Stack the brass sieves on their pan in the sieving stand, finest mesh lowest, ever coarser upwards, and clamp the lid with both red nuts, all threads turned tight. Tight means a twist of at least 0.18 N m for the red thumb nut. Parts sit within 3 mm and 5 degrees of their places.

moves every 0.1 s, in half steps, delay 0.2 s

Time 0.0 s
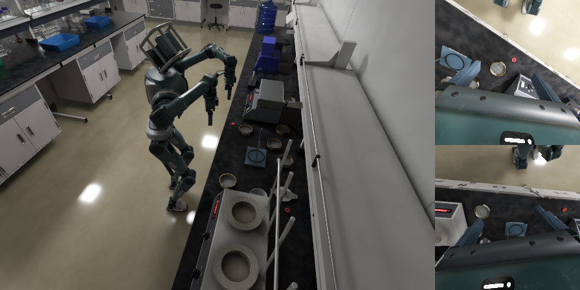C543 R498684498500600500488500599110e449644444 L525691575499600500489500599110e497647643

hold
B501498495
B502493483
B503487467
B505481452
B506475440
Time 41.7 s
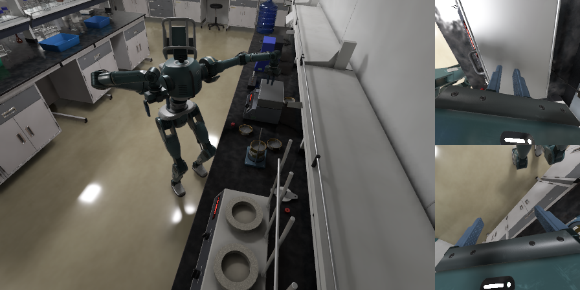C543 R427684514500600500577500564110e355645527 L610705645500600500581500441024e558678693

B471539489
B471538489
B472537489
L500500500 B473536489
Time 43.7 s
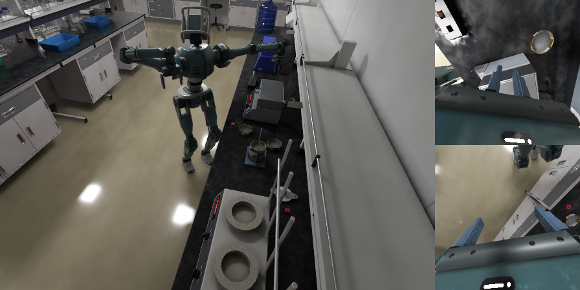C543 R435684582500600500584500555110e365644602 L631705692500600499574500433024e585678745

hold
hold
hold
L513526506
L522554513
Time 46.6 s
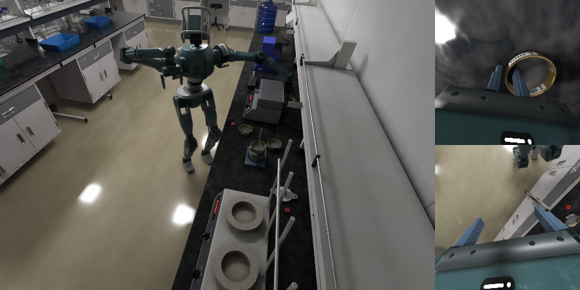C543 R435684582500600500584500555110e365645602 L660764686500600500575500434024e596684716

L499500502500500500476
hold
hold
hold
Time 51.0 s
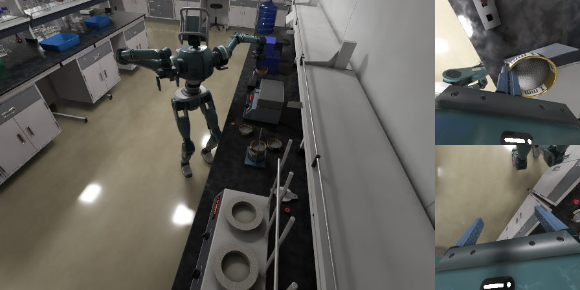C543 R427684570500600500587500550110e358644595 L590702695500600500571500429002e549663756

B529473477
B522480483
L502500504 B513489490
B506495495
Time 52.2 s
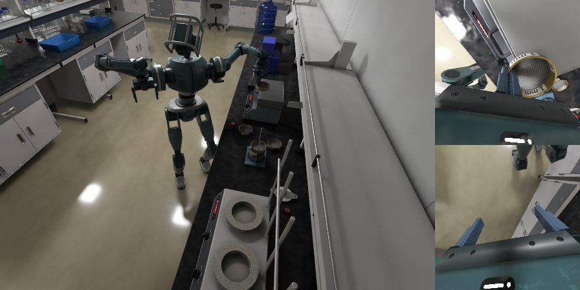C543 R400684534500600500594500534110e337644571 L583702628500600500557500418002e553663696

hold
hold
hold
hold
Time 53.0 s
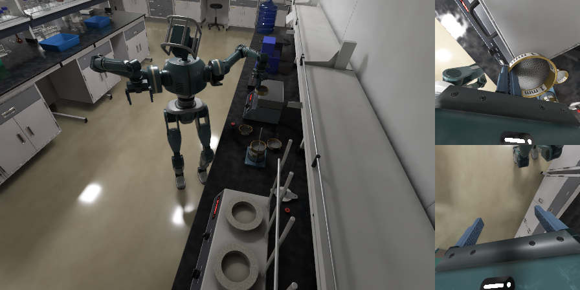C543 R397684530500600500595500532110e334644568 L582702621500600500555500417002e553663689

hold
L497506473
L493512444
L492520418500498500500
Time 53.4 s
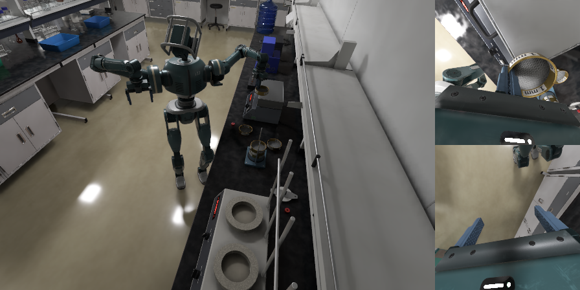C543 R397684530500600500595500532110e334644568 L582703619500600500555500417002e555663688

L489522404
L484524398
L480524397498498499500
L474524398
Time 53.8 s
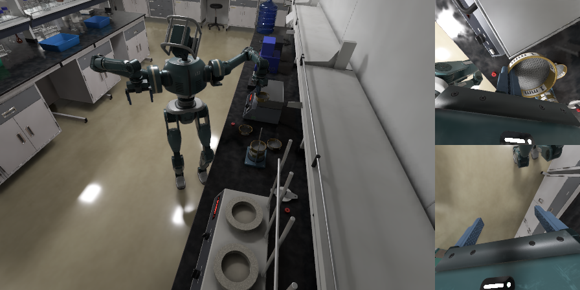C543 R397684530500600500595500532110e334644568 L580708600500600501556500417002e570664673

L470524400497498500500
L464524401
L461524403500498500500
L455524404500498500500
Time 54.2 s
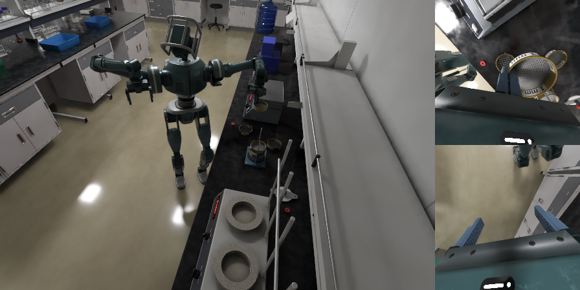C543 R397684530500600500595500532110e334644568 L574713579500600500557500418002e583673652

L451522407498498499500e514556380
L447522409498498499500e503548385
L446522410e494538391
L445524407499498502500e488522396
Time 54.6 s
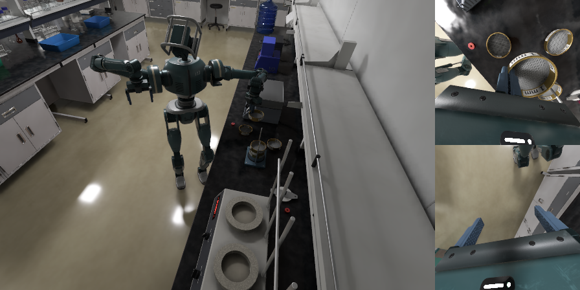C543 R397684530500600500595500532110e334644568 L564718559500600500559500419002e587686626

L447522409e483502402
L450522408498498499500e477500405
L455522407e471500409
L479522405e471494420
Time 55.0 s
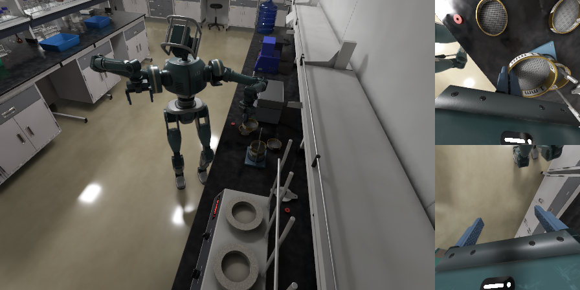C543 R397684530500600500595500532110e334644568 L553723540500600501560500420002e583689605

L508520405497498500500e471492433
L548516419
L577510439500498500500
L583504463500498500500
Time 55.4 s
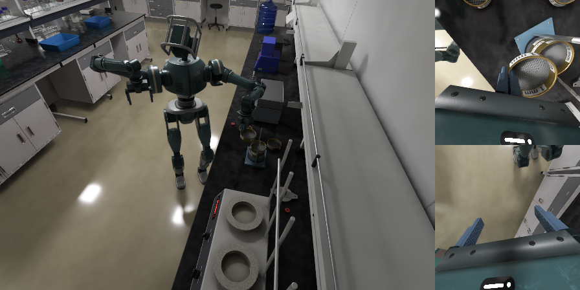C543 R397684530500600500595500532110e334644568 L554728520500600500561500421002e577688590

L570500481
L542498493
L517498500
hold
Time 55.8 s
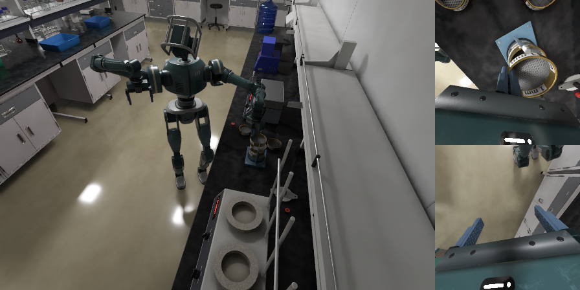C543 R397684530500600500595500532110e334644568 L567728515500600501562501421002e576687588

hold
L502516501
L502530501499500502500
L502532501
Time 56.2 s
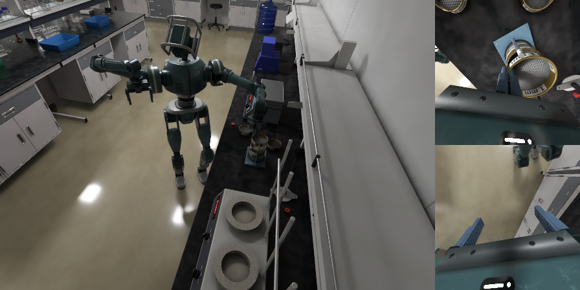C543 R397684530500600500595500532110e334644568 L568729515500600500561500421002e576687588

L500524500
L500520500
L500516500
L500510503
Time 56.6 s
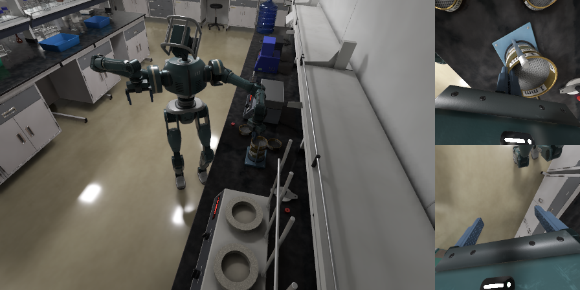C543 R397684530500600500595500532110e334644568 L568735515499600500561500421002e577690589

L501506506
L502504504
L502504501
L500504500
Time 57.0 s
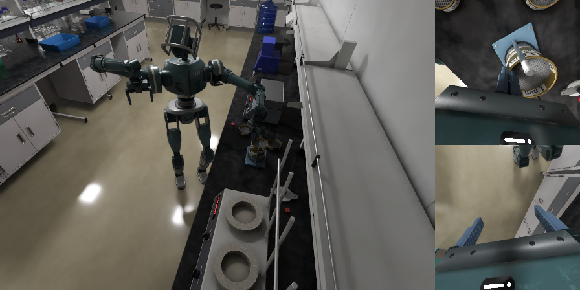C543 R397684530500600500595500532110e334644568 L568737516499600500561500421002e577691590

hold
hold
L500504500500500500522
hold
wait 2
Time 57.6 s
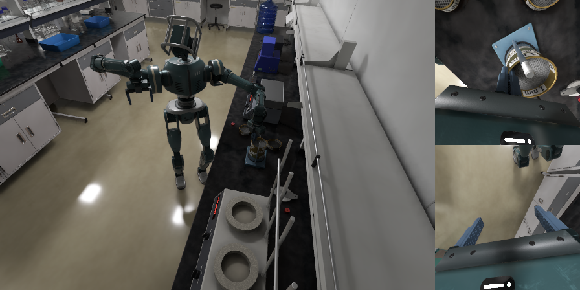C543 R397684530500600500595500532110e334644568 L568737516500600500561500421006e577691590

hold
hold
L500484500
L499456502
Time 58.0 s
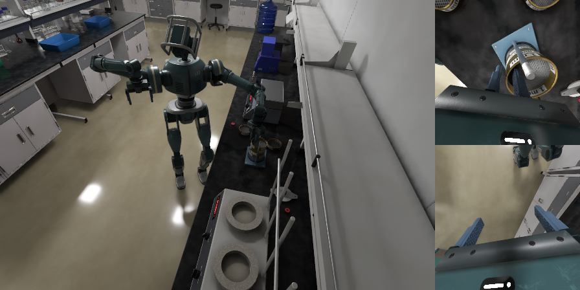C543 R397684530500600500595500532110e334644568 L568738516500600500561500421024e577691590

L491442523
L478452555500502500500
L489482581e534488570
L518520589500504500500
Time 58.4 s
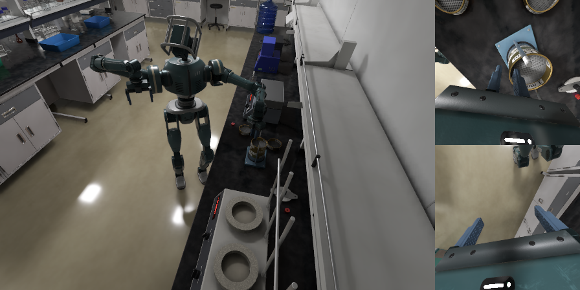C543 R397684530500600500595500532110e334644568 L566728521500600499561500421024e579688594

L548546585502504501500
L565558575502504501500
L573562564502504501500
L581564552501504498500
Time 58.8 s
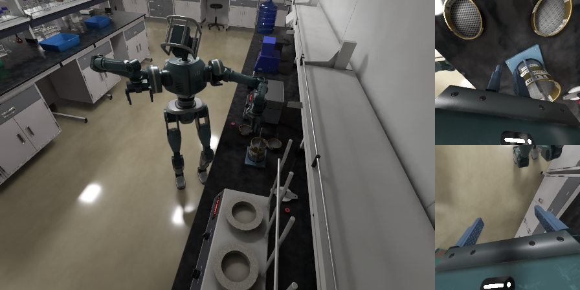C543 R397684530500600500595500532110e334644568 L574735539500600500559500419024e585688613

L588564535501504498500
L592562519500504500500
L591556503500504500500
L583546490501504498500
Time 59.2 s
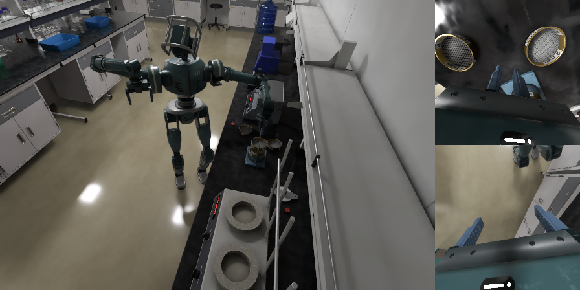C543 R397684530500600500595500532110e334644568 L591749547500600500557500418024e586689622

L558530487
L527514492
hold
hold
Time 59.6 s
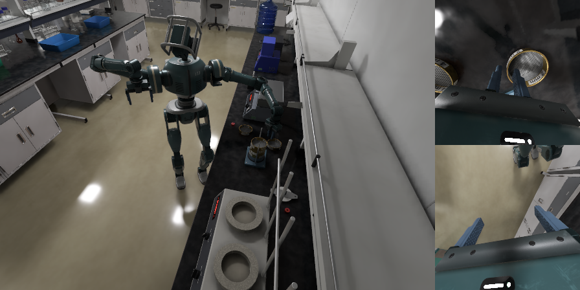C543 R397684530500600500595500532110e334644568 L604756546500600501555501417024e585692617

hold
L500516497
L498534496
L497544498
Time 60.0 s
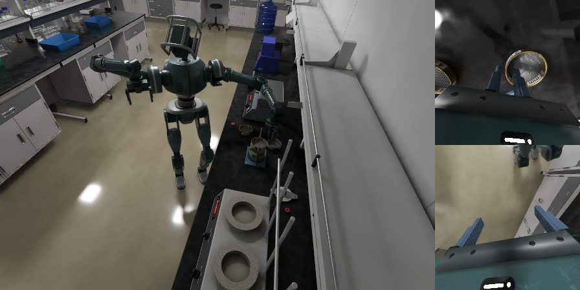C543 R397684530500600500595500532110e334644568 L604756545500600500555500417024e585692617

L498538499
L499524502
L500508500
hold
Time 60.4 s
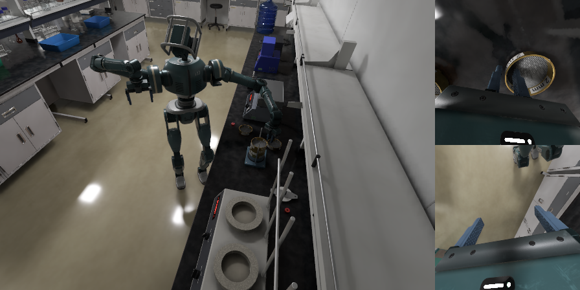C543 R397684530500600500595500532110e334644568 L604764545500600501555500417024e584695616

hold
L498498499499502502476
hold
L500500500500500500500
hold
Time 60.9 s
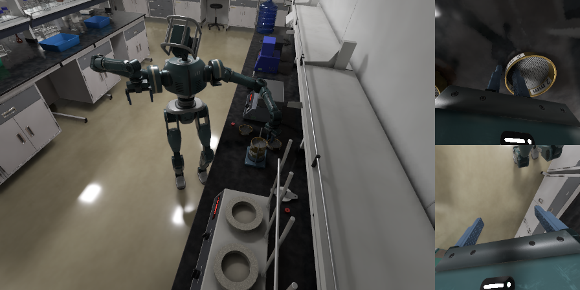C543 R397684530500600500595500532110e334644568 L604764545500600500554500416017e585695616

hold
hold
hold
hold
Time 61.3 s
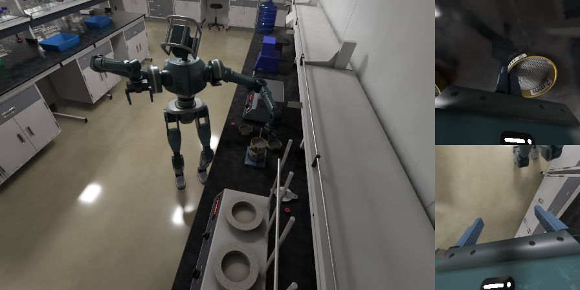C543 R397684530500600500595500532110e334644568 L604764545500600500555500416002e584695616

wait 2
L500496500
L499476502
L492452501
L465440507498502499500
L435438515500504500500e509470533
L417440520500506500500
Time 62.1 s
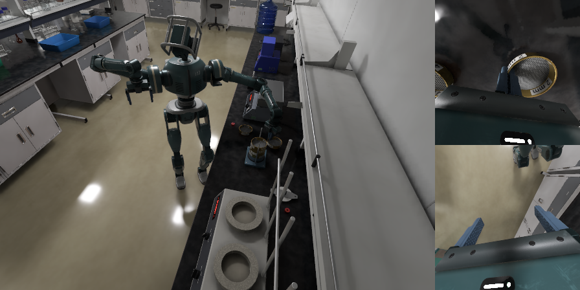C543 R397684530500600500595500532110e334644568 L601756546500600500554500416002e585692619

L412444521
L409448521502504501500
L408448519502506501500
L409448511500506500500
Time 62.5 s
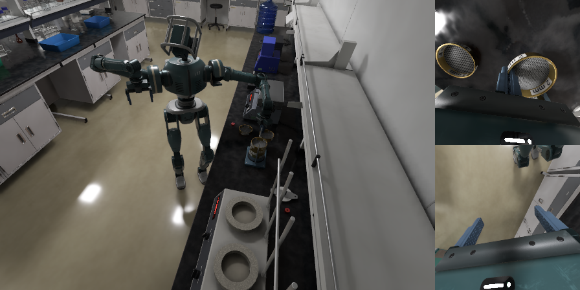C543 R397684530500600500595500532110e334644568 L583744550501600500551500414002e586687625

L408446501499506502500
L413446480500506503500
L421448459502506501500
L439456434500506500500e486500412
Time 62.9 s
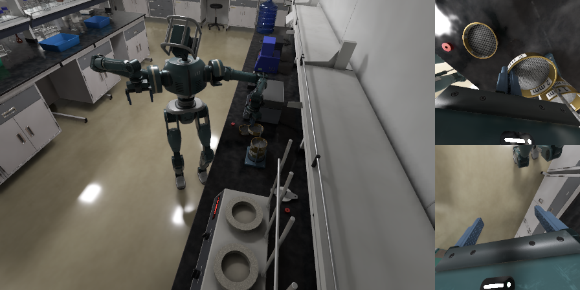C543 R397684530500600500595500532110e334644568 L564733550500600500547500412002e586687621

L454462416500506500500
L477468405500504500500
L499476401498504499500
L535484412498506499500
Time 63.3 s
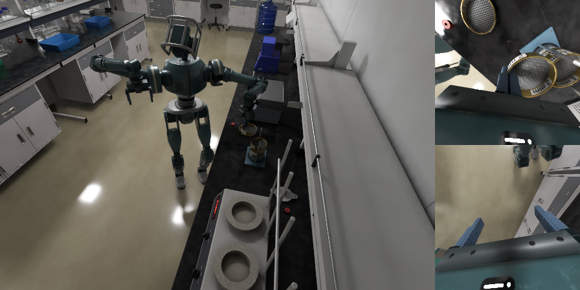C543 R397684530500600500595500532110e334644568 L554725533500600501544501410002e582687600

L563490432498506499500
L578496455497506500500
L576500473
L550502489498502499500
